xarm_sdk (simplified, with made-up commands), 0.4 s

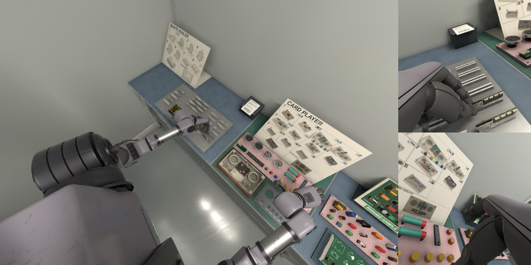R 619 -190 138, 34 -19 -92, 88 -27 38, 96, tips 15 -12 123, 26 105 124, 5 106 125, -16 106 122, -40 102 103. L 451 365 40, 7 -36 -93, -98 -19 0, 0, tips 22 -37 126, 21 -52 125, 5 -36 72, -11 -33 67, -26 -32 63. Base. Camera 193 51 869, 23 36 -90, 84 -55 0
right.set_servo_cartesian([619.4, -189.5, 138.5, 157.3, 4.3, 71.3])
right.set_gripper_position(850)
right.move_thumb(15.0, -12.1, 123.1)
right.move_index(25.9, 105.4, 124.4)
right.move_middle(5.0, 106.3, 125.3)
right.move_ring(-16.1, 106.2, 121.7)
right.move_little(-39.7, 102.0, 103.2)
left.set_servo_cartesian([451.3, 365.0, 40.3, 179.9, -21.7, -78.8])
left.set_gripper_position(0)
left.move_thumb(21.8, -37.0, 125.9)
left.move_index(20.8, -52.1, 125.3)
left.move_middle(5.0, -35.7, 72.5)
left.move_ring(-10.6, -32.6, 67.1)
left.move_little(-25.8, -31.9, 62.5)
base.move(0.0, 0.0, 0.0)

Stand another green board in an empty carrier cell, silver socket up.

right.set_servo_cartesian([619.3, -189.6, 138.4, 157.3, 4.4, 71.3])
left.set_servo_cartesian([450.9, 365.0, 45.6, 179.8, -21.6, -78.8])
left.set_gripper_position(5)
left.move_thumb(22.8, -45.0, 121.9)
left.move_index(20.9, -48.3, 123.3)
left.move_middle(5.0, -35.8, 72.9)
left.move_ring(-10.9, -32.4, 66.8)
left.move_little(-25.4, -31.6, 61.8)
